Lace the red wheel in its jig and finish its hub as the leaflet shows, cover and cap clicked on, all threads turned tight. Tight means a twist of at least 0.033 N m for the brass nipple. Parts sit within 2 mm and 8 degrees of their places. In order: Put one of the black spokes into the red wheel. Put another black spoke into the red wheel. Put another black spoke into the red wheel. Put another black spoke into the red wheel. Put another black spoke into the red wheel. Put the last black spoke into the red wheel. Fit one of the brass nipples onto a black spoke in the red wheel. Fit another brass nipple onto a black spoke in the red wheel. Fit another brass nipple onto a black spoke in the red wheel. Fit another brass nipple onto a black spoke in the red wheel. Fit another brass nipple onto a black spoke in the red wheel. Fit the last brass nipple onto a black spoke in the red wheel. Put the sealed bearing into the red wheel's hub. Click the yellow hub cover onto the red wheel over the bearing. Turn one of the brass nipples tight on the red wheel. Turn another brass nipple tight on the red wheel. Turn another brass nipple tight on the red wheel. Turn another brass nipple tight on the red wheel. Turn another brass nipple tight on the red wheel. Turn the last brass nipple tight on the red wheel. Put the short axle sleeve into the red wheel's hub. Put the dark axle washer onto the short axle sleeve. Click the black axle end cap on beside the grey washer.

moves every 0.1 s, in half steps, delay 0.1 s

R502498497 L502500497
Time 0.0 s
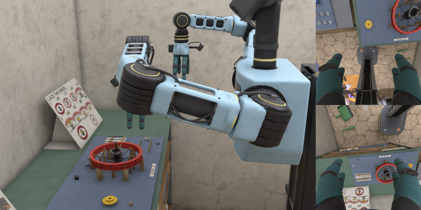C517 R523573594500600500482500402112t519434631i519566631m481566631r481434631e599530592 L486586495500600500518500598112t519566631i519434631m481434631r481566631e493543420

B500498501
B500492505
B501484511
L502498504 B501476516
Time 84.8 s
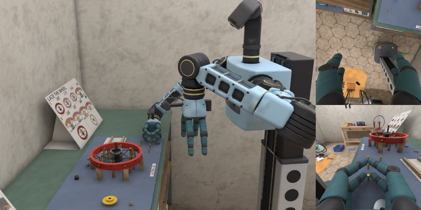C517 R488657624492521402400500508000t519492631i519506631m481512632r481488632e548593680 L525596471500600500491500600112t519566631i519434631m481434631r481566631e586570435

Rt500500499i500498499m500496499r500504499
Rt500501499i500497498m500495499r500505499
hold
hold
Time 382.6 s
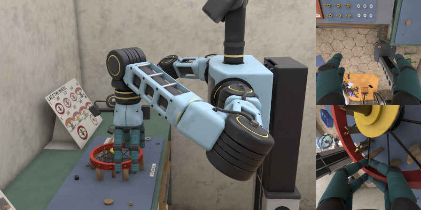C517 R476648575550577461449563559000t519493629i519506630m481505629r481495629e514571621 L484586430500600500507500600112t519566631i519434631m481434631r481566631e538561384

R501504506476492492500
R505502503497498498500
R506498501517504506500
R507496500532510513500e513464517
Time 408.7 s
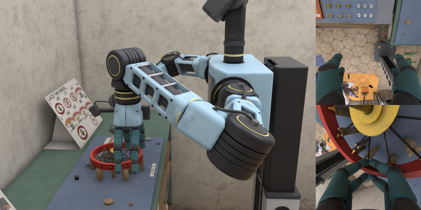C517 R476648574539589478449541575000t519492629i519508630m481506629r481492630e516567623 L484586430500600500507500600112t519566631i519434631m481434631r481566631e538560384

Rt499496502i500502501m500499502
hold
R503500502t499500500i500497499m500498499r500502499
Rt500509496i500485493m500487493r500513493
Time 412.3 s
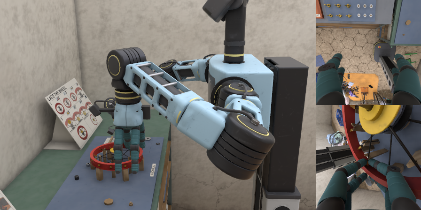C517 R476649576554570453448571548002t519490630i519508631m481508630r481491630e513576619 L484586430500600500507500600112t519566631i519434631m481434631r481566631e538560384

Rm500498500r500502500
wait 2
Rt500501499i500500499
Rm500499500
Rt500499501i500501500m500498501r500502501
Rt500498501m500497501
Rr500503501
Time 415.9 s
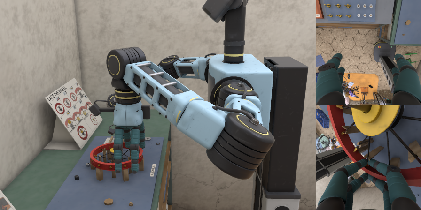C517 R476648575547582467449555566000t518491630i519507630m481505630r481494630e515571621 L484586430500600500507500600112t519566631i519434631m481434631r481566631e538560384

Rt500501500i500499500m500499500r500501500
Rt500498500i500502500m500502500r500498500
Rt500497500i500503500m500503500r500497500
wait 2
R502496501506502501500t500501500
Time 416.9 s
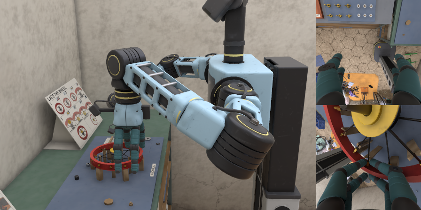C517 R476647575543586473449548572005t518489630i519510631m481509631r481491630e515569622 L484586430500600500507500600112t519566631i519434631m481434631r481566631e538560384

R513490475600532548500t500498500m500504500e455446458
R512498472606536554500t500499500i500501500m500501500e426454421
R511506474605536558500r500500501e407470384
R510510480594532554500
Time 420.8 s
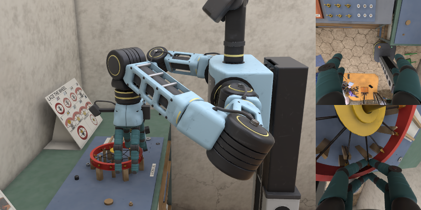C517 R478648572507588547474456586000t518492630i519508630m481506630r481495629e501560605 L484586430500600500507500600112t519566631i519434631m481434631r481566631e538561384

Ri500489495m500491496r500509496
hold
R502500501
Rt500505498
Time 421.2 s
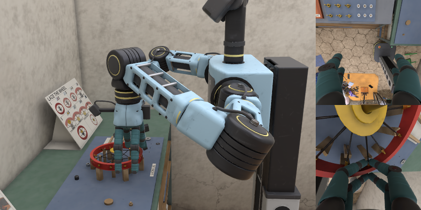C517 R478648572508590542471461588000t518492630i519508630m481507630r481495630e502560608 L484586430500600500507500600112t519566631i519434631m481434631r481566631e538561384

hold
Rt500502499i500495498m500496498r500504498
Rt500499500i500501500m500501500r500499500
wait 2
Rt500501500i500499500m500499500r500501500
hold
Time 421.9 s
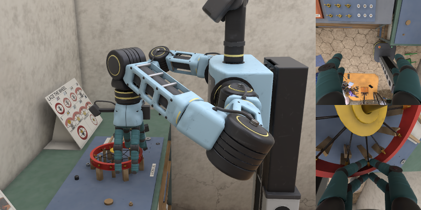C517 R478648572508590542471461588003t518491630i519510630m481508630r481493630e502560608 L484586430500600500507500600112t519566631i519434631m481434631r481566631e538561384

hold
Ri500498499
Rt500501499
hold
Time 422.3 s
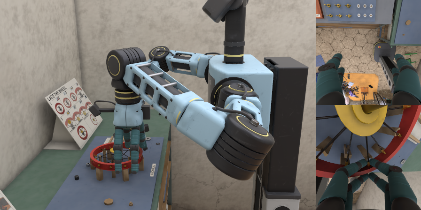C517 R478648572508590542471461588003t518491630i519510631m481508630r481493630e502560608 L484586430500600500507500600112t519566631i519434631m481434631r481566631e538561384

Ri500498499
Rt500502499
Ri500497499
R502500501502500501500
R503500499512504507500
R504500498524508515500t500502500
R505502496532510520500
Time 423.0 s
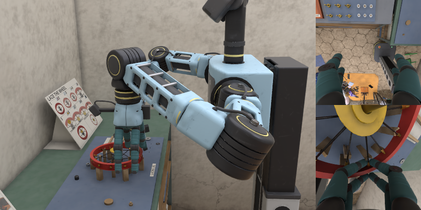C517 R478648572506588548474455586002t518491630i519509630m481508630r481493630e501560606 L484586430500600500507500600112t519566631i519434631m481434631r481566631e538561384

R504502493532510520500t500498502i500501501m500497501r500503501
R503502495524508515500t500497501i500502501
Rm500496501
Rt500508497i500489496m500490495r500510495
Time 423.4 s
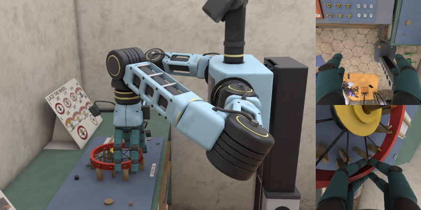C517 R478648571501580560483441579006t518489631i519511631m481508632r481494632e497561598 L484586430500600500507500600112t519566631i519434631m481434631r481566631e538561384

R502500504499500502500t500515493i500479489m500480488r500520488
R502498504492498497500t500519490i500472483m500473481r500527481
R501498506485494491500t500517491i500474484r500526482
R500496507475492484500m500474483
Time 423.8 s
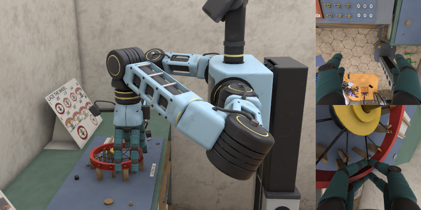C517 R478648571502582558482444581000t518493630i519507630m481506631r481496630e498561600 L484586430500600500507500600112t519566631i519434631m481434631r481566631e538561384

R499494509465488481500r500525483
R499494509459486479500
R499496509457486478500
R499496509465488481500
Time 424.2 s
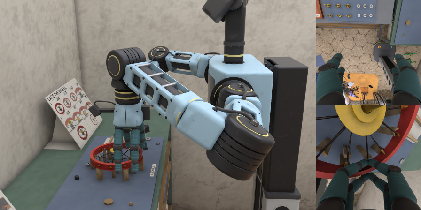C517 R478648572508591542471462588000t518493630i519507630m481506631r481496630e502560607 L484586430500600500507500600112t519566631i519434631m481434631r481566631e538561384

R499496506472490485500
R500498504
hold
hold
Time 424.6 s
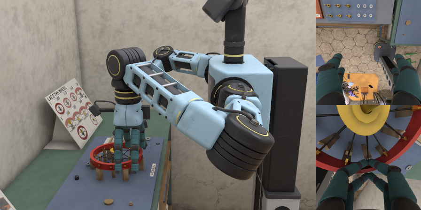C517 R478647572514595528464479591000t518493630i519507630m481506631r481496630e507560614 L484586430500600500507500600112t519566631i519434631m481434631r481566631e538561384

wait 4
R503498499
hold
hold
Rt500508497i500486494m500486493r500514493
Rt500499500i500499500m500499500r500499500
Rt500498500i500501500m500502500r500499500
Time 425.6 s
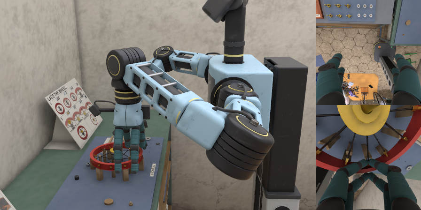C517 R478647572514595528464479591000t518492630i519508631m481506631r481495631e507560614 L484586430500600500507500600112t519566631i519434631m481434631r481566631e538561384

hold
Ri500500499
hold
hold
Rt500501500
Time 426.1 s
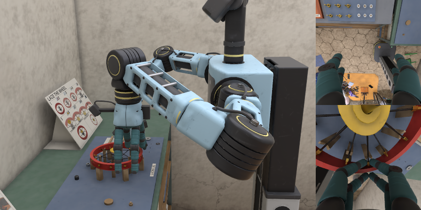C517 R478647572514595528464479591003t518490630i519510630m481508631r481494631e507560614 L484586430500600500507500600112t519566631i519434631m481434631r481566631e538561384

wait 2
Rt500502499i500499499
Ri500498499
Rt501500500m500496498r500504498
Rt500506497i500487494m500486493r500514493
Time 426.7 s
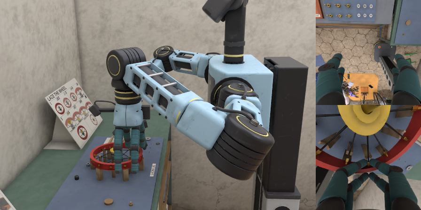C517 R478647572514595528464479591003t518491630i519510630m481508631r481494631e507560614 L484586430500600500507500600112t519566631i519434631m481434631r481566631e538561384

Rt500513494i500478488m500477487r500523486
Rt500516492i500475486m500474484r500526483
R502498501496498500500i500477487r500525484
R501498503489496495500
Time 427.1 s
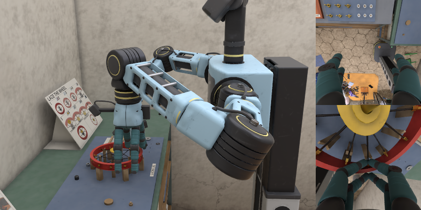C517 R478647572514595528464479591000t518492629i519507629m481506630r481496630e507560614 L484586430500600500507500600112t519566631i519434631m481434631r481566631e538561384

R500498504479492492500
R499498509469490485500
R498500511462486481500
R498500511459486479500
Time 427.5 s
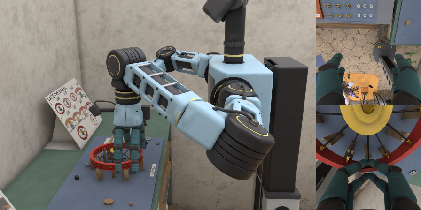C517 R477647573519597516459493591000t519493629i519507629m481506630r481496630e510561618 L484586430500600500507500600112t519566631i519434631m481434631r481566631e538561384

R496500510456484480500
R496500510456484480500
R496502510455484481500
R497502508455486481500
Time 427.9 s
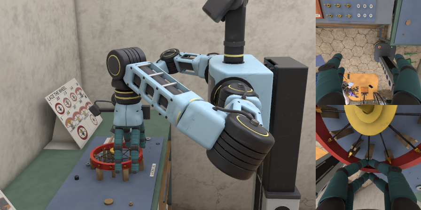C517 R477647574530595493451521584000t519493629i519507629m481506630r481496630e515564622 L484586430500600500507500600112t519566631i519434631m481434631r481566631e538561384

R497504508455486481500
R497504508455486481500
R497504508458486484500e492522490
R499504506466488486500
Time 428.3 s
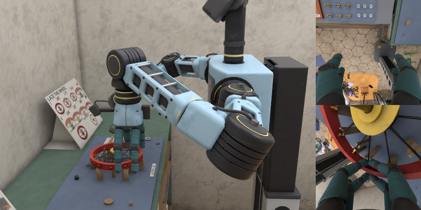C517 R476648575542586472448548571000t519492629i519507629m481506630r481496630e516569623 L484586430500600500507500600112t519566631i519434631m481434631r481566631e538561384

R500502504476492490500
hold
R502502501494498499500
hold
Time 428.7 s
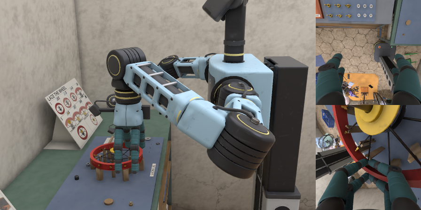C517 R476648575548579462449560561000t519492629i519507629m481506630r481496630e514571621 L484586430500600500507500600112t519566631i519434631m481434631r481566631e538560384

hold
hold
Rt500509496i501487493m500485492r500514492
Rt500501500i500499500m500499500r500501500
R503500499t500499500i500501500m500501500r500499500
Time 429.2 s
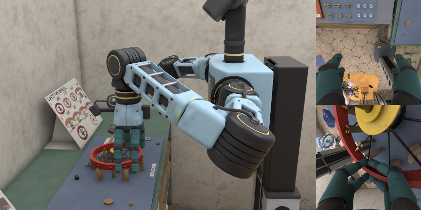C517 R476648575548579462448561560000t519491630i519507629m481506630r481496630e514572621 L484586430500600500507500600112t519566631i519434631m481434631r481566631e538560384

Rt500501500
Rm500499499r500501499
Rt500502499i500498499
hold
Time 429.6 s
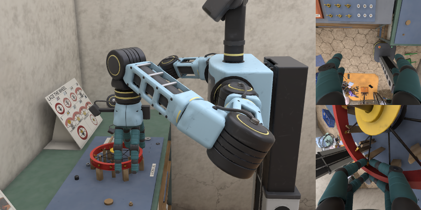C517 R476648575548579462448560560003t519490630i519509630m481508630r481494630e514572621 L484586430500600500507500600112t519566631i519434631m481434631r481566631e538560384

hold
Rt500502499
Rt500503499i500497500
Ri500497500
Ri500496499
hold
R503500499508502503500t500503498
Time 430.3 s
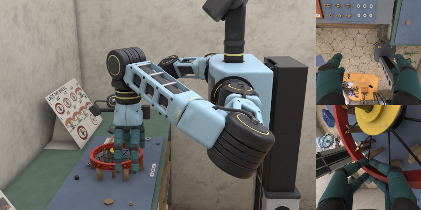C517 R476648575548579462448560560002t519490630i519509630m481508630r481494630e514571621 L484586430500600500507500600112t519566631i519434631m481434631r481566631e538560384

R505496496529510511500t500504498i500496498
R505494492551516520500
R507492488563520527500i500496498
R507494488560520528500t499498501i500502501m500497501r500502501
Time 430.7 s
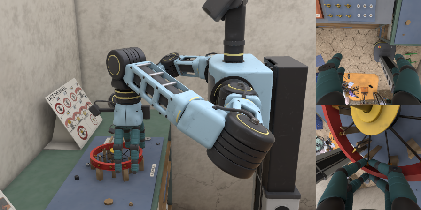C517 R476648575541588476449544574002t519490630i519508630m481508630r481494630e515569622 L484586430500600500507500600112t519566631i519434631m481434631r481566631e538560384

R505496492539514520500t499497501i500503501
hold
Rt500503499i500494498m500494497r500507497
Rt500511496i500483492m500483490r500518490
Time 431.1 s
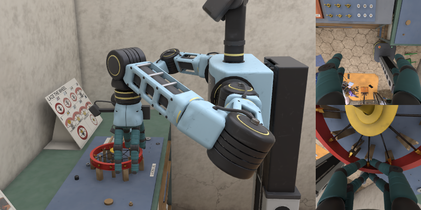C517 R477647574530595494451520585005t518489630i519510630m481507632r481494632e515564622 L484586430500600500507500600112t519566631i519434631m481434631r481566631e538560384

Rt500518492i500474486m500474483r500527483
Rt500516492i500476486m500474483r500526482
Ri500476486r500526483
R502498501498500499500
R501500503492498497500r500526483
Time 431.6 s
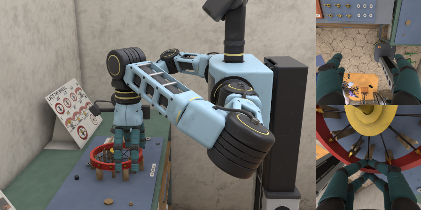C517 R477647574530595494451521585000t518492629i519507629m481506630r481496631e515564622 L484586430500600500507500600112t519566631i519434631m481434631r481566631e538560384

R500500504485494493500
R499500506474490489500
R499502506466488486500
R499502506461488483500
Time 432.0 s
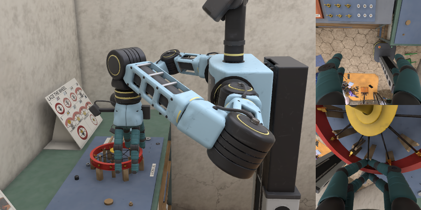C517 R476647574533593488450529582000t518492629i519507629m481506630r481496631e515565622 L484586430500600500507500600112t519566631i519434631m481434631r481566631e538560384

R499502506463488484500
R500502504468490487500
R500502504475492491500
hold
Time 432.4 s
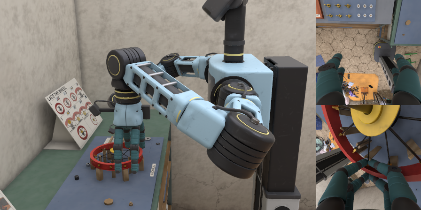C517 R476648575544584470448552568000t519492629i519507629m481506630r481496631e515570622 L484586430500600500507500600112t519566631i519434631m481434631r481566631e538560384

hold
hold
R503498499
hold
Ri500477487m500476485r500525484
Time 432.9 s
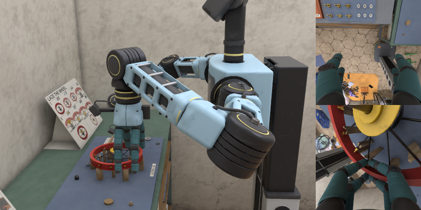C517 R476648575546583467448555565000t519492630i519507629m481506630r481496631e515571622 L484586430500600500507500600112t519566631i519434631m481434631r481566631e538560384

Rt500507497i500489495m500488494r500513494
Rt500499500i500501500m500501500r500499500
hold
hold
hold
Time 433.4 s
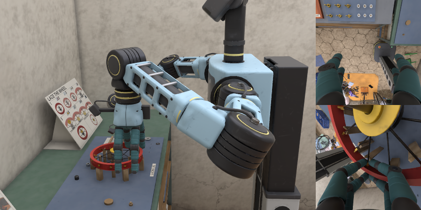C517 R476648575546583467448555565003t519490630i519509630m481508631r481494631e515571622 L484586430500600500507500600112t519566631i519434631m481434631r481566631e538560384

hold
hold
Ri500498499
Rt500502499
